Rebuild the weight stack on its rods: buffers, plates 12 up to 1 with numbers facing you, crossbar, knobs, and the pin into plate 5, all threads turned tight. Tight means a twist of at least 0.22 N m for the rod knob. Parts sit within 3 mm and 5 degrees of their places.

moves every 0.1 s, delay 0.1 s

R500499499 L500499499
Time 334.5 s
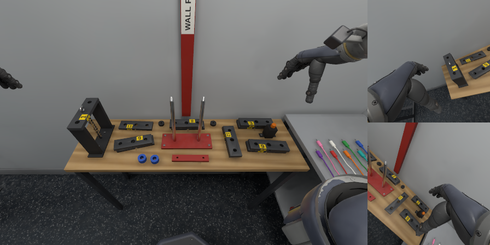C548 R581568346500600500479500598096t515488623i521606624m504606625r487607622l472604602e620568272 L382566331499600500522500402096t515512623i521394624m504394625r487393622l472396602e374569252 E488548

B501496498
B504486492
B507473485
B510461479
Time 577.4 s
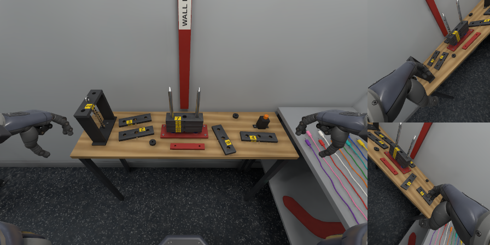C548 R592593315499600500474500597063t515508624i524585625m506586625r490540566l478539560e622584229 L408593315500600500474500404062t515493624i524415626m506415626r490459566l479461559e377549217 E500548

hold
hold
hold
B504497500
B514490500
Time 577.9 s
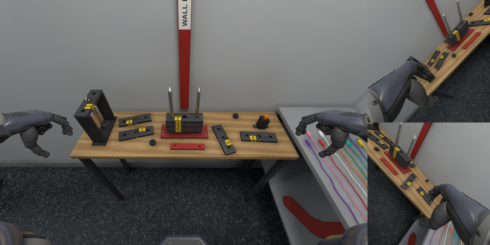C548 R592593315500600500474500597063t515508624i524585625m506586625r490540566l478539560e622584230 L408593316500600500474500404062t515493624i524415626m506415626r490459566l479461559e377549217 E500548

B527482500
B538476500
B545471500
B547468500
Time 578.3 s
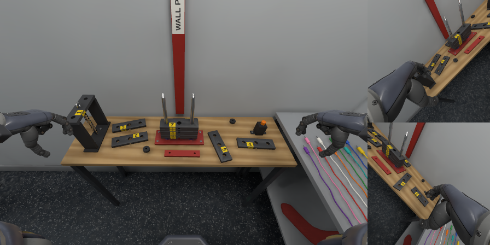C548 R592593315500600500474499597063t515508624i524585625m506586625r490540566l478539560e621585228 L408593316500600500474500404062t515493624i524415626m506415626r490459566l479461559e376549215 E500548

B546469500
B541473500
B533478500
B522485500
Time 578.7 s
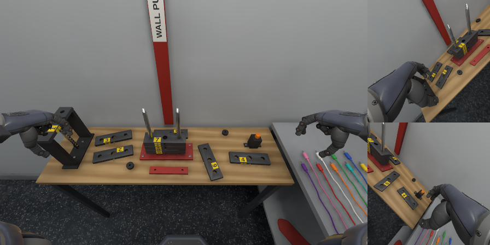C548 R591594314499600500474500597063t515508624i524585625m506586625r490540566l478539560e620584226 L408593315499600500474500404062t515493624i524415626m506415626r490459566l479461559e375549214 E500548

B510493500
hold
hold
hold
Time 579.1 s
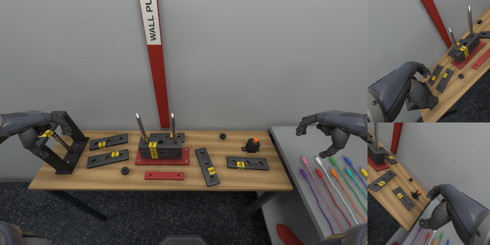C548 R591593314499600500474500597063t515508624i524585625m506586625r490540566l478539560e621584228 L408593315499600500474500404062t515493624i524415626m506415626r490459566l479461559e377550216 E500548

hold
hold
hold
hold
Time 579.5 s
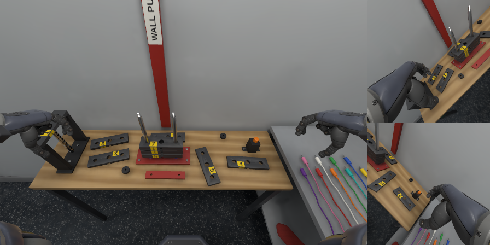C548 R591593315499600500474500597063t515508624i524585625m506586625r490540566l478539560e622584229 L408593315499600500474500404062t515493624i524415626m506415626r490459566l479461559e377549216 E500548

hold
hold
R493506501501495500500t500498500i500503500m500502500
R485514504501490500500
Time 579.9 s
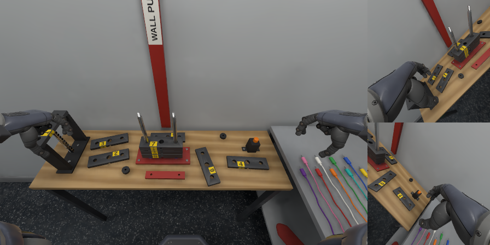C548 R590594315499600501471499596064t515507624i524586625m506586625r490540566l478539560e622586230 L408593315500600500474500404062t515493624i524415626m506415626r490459566l479461559e377549217 E500548

R479519505501486499500t500498500m500502500
R475522505502483499500
R473523505502482499500
R473523506502482500500e495514510
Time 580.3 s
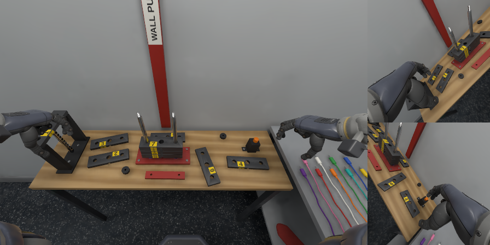C548 R580604318500600503449498586067t515506624i524588625m506588625r490540566l478539560e619593234 L408593315500600500474500404062t515493624i524415626m506415626r490459566l479461559e377549217 E500548

R474523506502482500500
R474523505503482499500
R474524505503483499500
R474524506502483500500
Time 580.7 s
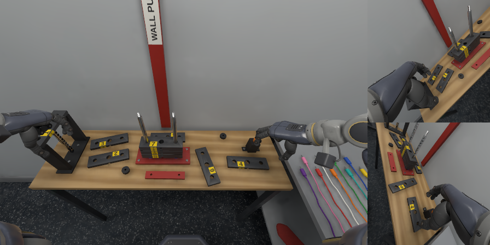C548 R569613321500600506430496571067t515506624i524588625m506588625r490540566l478539560e617597238 L408593315500600500474500404062t515493624i524415626m506415626r490459566l479461559e377549217 E500548

R474523506502482500500
R474523506502482499500e495507516
R474523505502482499500e496505517
R474523505502482500500
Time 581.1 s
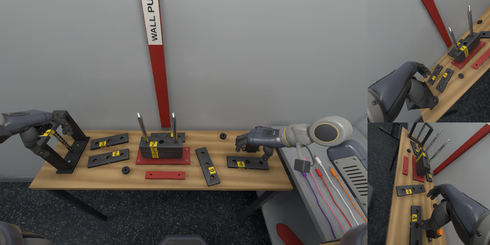C548 R558624324500600508413496549067t515506624i524588625m506588625r490540566l478539560e614602245 L408593315499600500474500404062t515493624i524415626m506415626r490459566l479461559e377550216 E500548

R474524505502482500500
R474523506502483499500
R474523506502483499500
R474523506503482500500
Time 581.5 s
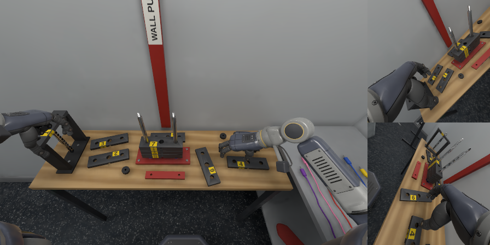C548 R544636327498599511402496520067t515506624i524588625m506588625r490540566l478539560e610605257 L408593315500600500474500404062t515493624i524415626m506415626r490459566l479461559e377549216 E500548

R474523506503482500500
R475523506502482499500
R475523506502482499500e488500527
R475523505502483500500e487500526
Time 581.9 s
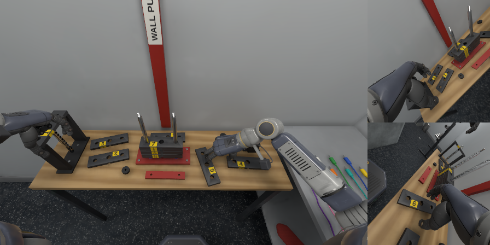C548 R533647330495599513400496491067t515506624i524588625m506588625r490540566l478539560e605607268 L408593315500600500474500404062t515493624i524415626m506415626r490459566l479461559e377549216 E500548

R479519504502486500500
R484514503502490500500
R492507501501495500500
hold
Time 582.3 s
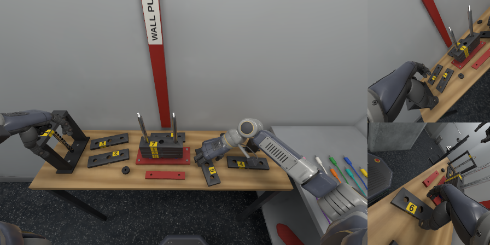C548 R526654332494599514403497475067t515506624i524588625m506588625r490540566l478539560e601607275 L408593315500600500474500404062t515493624i524415626m506415626r490459566l479461559e377549216 E500548

hold
hold
hold
hold
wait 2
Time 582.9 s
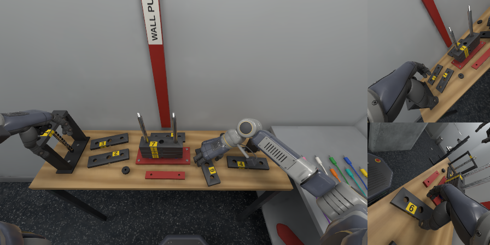C548 R526653332494599514403497475067t515506624i524588625m506588625r490540566l478539560e600607275 L408593315500600500474500404062t515493624i524415626m506415626r490459566l479461559e377549216 E500548

R500500500
hold
R500499500
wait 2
R502506500500499500500
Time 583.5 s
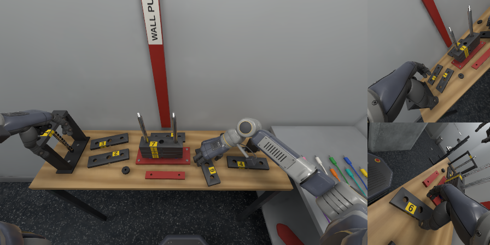C548 R525653332494599514403497475067t515506624i524588625m506588625r490540566l478539560e600607275 L408593315500600500474500404062t515493624i524415626m506415626r490459566l479461559e377549216 E500548

R502512501
R501514500
R501514500
R501513500
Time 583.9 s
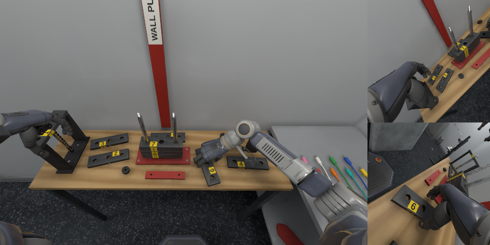C548 R526658333493599514403497474067t515506624i524588625m506588625r490540566l478539560e599609275 L408593315500600500474500404062t515493624i524415626m506415626r490459566l479461559e377549216 E500548

R500510499
R501506499
hold
R501500499
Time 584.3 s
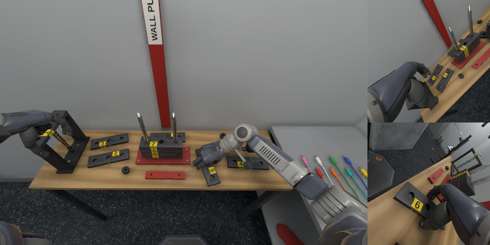C548 R526662333494599514403497474067t515506624i524588625m506588625r490540566l478539560e598610274 L408593315500600500474500404062t515493624i524415626m506415626r490459566l479461559e377549216 E500548

hold
Rt500504500i500496500m500496500
Rt500512500i500488500m500488500
Rt500512500i500488500m500488500
Rt501512500i500488500m500488500
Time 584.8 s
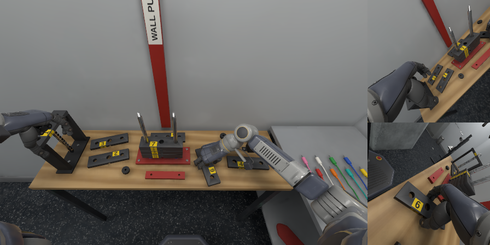C548 R526662333494599514403497474052t514513624i524580626m506580626r490540566l478539560e598610274 L408593315500600500474500404062t515493624i524415626m506415626r490459566l479461559e377549216 E500548

Rt501504500i500498500m500498500
Rt502520497i499492499m500492498r500500498l501500498
Rt503535491i498485497m500486495r500500497
Rt504539489i498482496m499482494r500500497l501500497
R500499499t504540488i498479495m499479493r500500497
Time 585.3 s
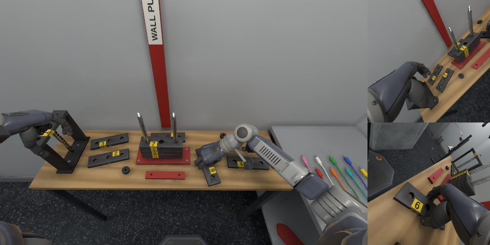C548 R526662333494599514403497475049t514515624i524579626m507579625r490540564l479539558e598610274 L408593315500600500474500404062t515493624i524415626m506415626r490459566l479461559e377549216 E500548

R500494499r500500497l501500498
R500486499r500500497l500500498e504493503
R498473499500503501500r500500497l500500498e507490503
R495462498501507501500e509490502
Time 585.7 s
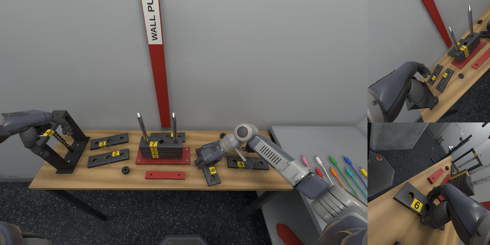C548 R526659333494599513403498475048t515515625i524578625m506578625r490540560l479539555e599608274 L408593315500600500474500404062t515493624i524415626m506415626r490459566l479461559e377549216 E500548

R491455495501512500500m499480494r500501497l500501498
R489455494500516500500
R487458494500518501500
R487461495500519501500t502540488r500501499l500501499
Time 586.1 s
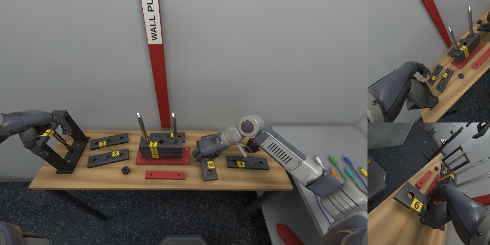C548 R522641331497599515400497495048t516514625i524578625m506578625r490541557l479540552e603605275 L408593315500600500474500404062t515493624i524415626m506415626r490459566l479461559e377549216 E500548

R487461494500519500500
R487461494500519500500e501486514
R487461494500519500500r499501499l500501499e499485518
R487461494500518500500e496484522
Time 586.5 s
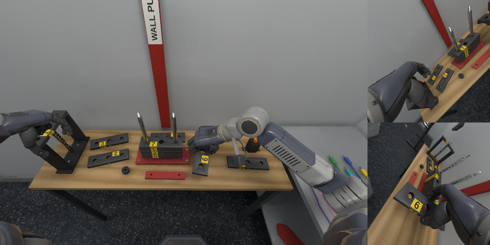C548 R516626329501599516403497524048t515514625i523578625m506578625r490542557l478541552e603600280 L408593315500600500474500404062t515493624i524415626m506415626r490459566l479461559e377549216 E500548

R487461494500518501500e493482525
R487461495500519501500e490479528
R487461495500519500500e486475532
R487461495500519500500e482470534
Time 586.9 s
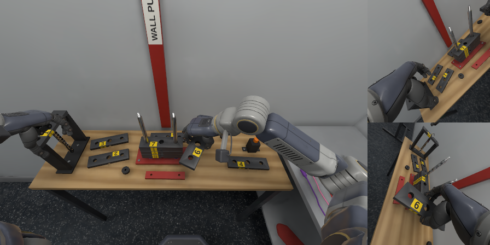C548 R510610327505599515413497550048t515514625i523578625m506578625r490542556l478542551e598591292 L408593315500600500474500404062t515493624i524415626m506415626r490459566l479461559e377549216 E500548

R487461494500519500500t501540487m500481494r500501500e479469533
R487462494500519500500e475467532
R487464496499519500500e470466530
R486467499499519500500e467464526
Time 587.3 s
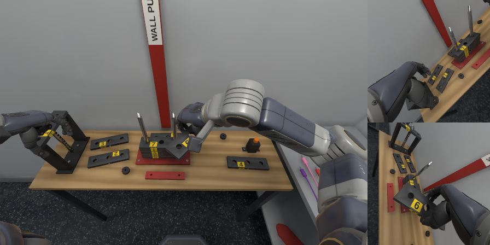C548 R505596326509599513428497570048t514515625i524578625m506578625r490543556l478542551e590581303 L408593315500600500474500404062t515493624i524415626m506415626r490459566l479461559e377550216 E500548

R482472503500518500500e468461521
R480479507501518500500e471459515 Le499500501
R478487513500519500500e473457511 Le499502502
R476492518500519500500e469467509
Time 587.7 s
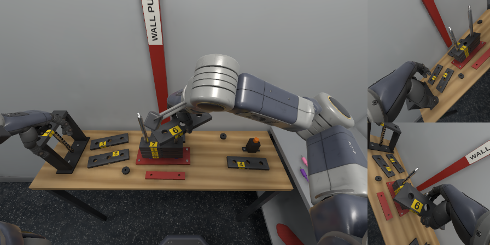C548 R496585328512599510454497589048t513515624i524578625m506578625r490543556l478542551e573560313 L408594315500600500474500404062t515493624i524415626m506415626r490459566l479461559e377550216 E500548

R474497521500518500500e465477507
R472500522501518500500e464476504
R472501523501518500500e461482502
R474499522501518501500e460490500
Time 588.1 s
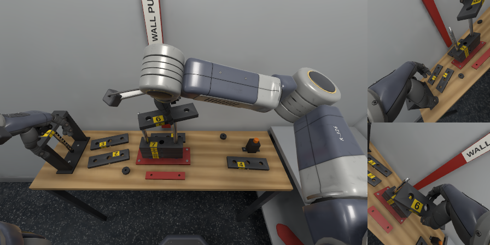C548 R486585337515599506478498597048t513515624i524578625m506578625r490543556l478542551e561552315 L408594315500600500474500404062t515493624i524415626m506415626r490459566l479461559e377550216 E500548

R480499517501514501500
R487498511501509500500
R495497504500505500500
hold
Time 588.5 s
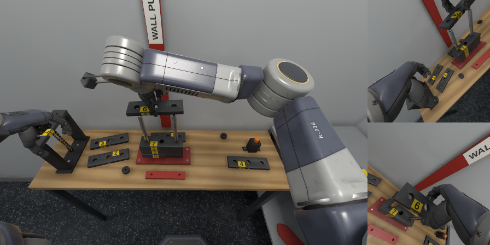C548 R476585345515599503500497600048t513515624i524578625m506578625r490543556l478542551e546548315 L408593315500600500474500404062t515493624i524415626m506415626r490459566l479461559e378550216 E500548

hold
hold
hold
R502500499500500502500t504540488m499480494
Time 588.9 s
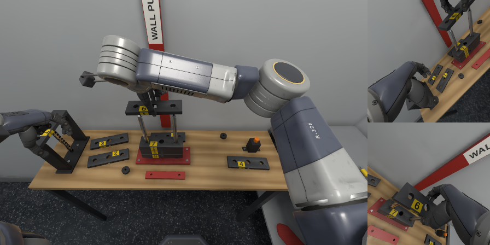C548 R476585345515599502501498600048t513515624i524578625m506578625r490543556l478542551e546549315 L408593315500600500474500404062t515493624i524415626m506415626r490459566l479461559e377550216 E500548

R503504500500501503500
R503509499
R502514499
R501516498
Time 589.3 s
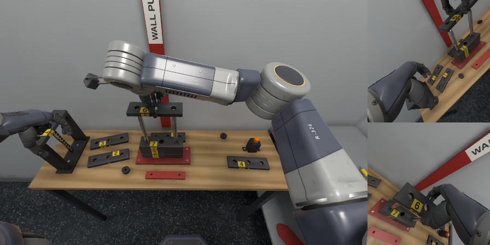C548 R476589346513599502502498600048t514515625i524578625m506578625r490543556l478542551e547551316 L408593315500600500474500404062t515493624i524415626m506415626r490459566l479461559e378550216 E500548

R501517498e501508501
R501520499e501509501
R501525499e502515501
R501534499e501518501
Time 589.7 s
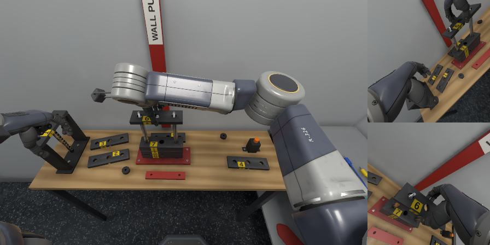C548 R476599346513599502502498600048t514514625i524578625m506578625r490543556l478542551e548556316 L408593315500600500474500404062t515493624i524415626m506415626r490459566l479461559e378550216 E500548

R501541499e502519500
R501543499e500523499
R501541499e499523498
R501533499e499518498
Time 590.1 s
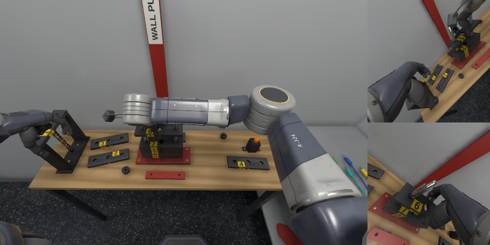C548 R476617345513599502501498600048t514514625i524578625m506578625r490543556l478542551e549566316 L408593315500600500474500404062t515493624i524415626m506415626r490459566l479461559e378550216 E500548

R501525499e499511499
R501515499
R501507499
hold
